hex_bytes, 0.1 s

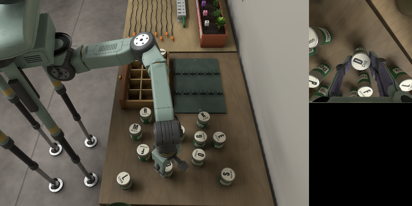R 15 858 328, 0 100 0, -70 0 -71, 46. Base. Camera 930, -3 82 58, 100 3 0

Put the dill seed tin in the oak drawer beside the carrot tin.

8017FC710800800800A4F800800800
